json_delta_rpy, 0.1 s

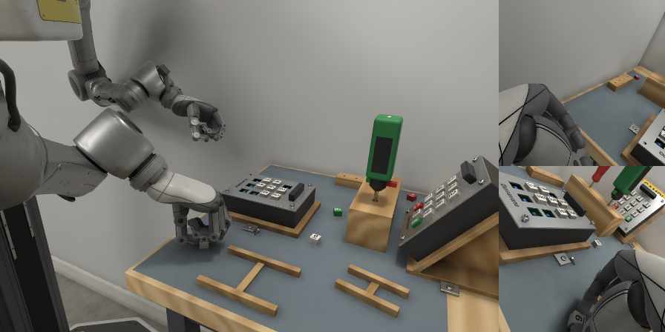R 363 -238 890, 9 -1 -100, 99 -13 9, 3, tips 17 36 122, 19 65 124, 7 47 80, -11 43 71. L 395 81 980, 21 -69 -69, -92 -38 9, 3, tips 17 -36 122, 18 -65 124, 7 -47 81, -11 -44 71. Base. Camera 361 -742 1230, 15 92 -36, 99 -16 1

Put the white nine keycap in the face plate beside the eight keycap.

{"right": {"position": {"x": 0.3, "y": 0.9, "z": 1.5}, "grip": 0.00, "middle": {"middle_x": 0.0, "middle_y": 0.1, "middle_z": -1.2}}}
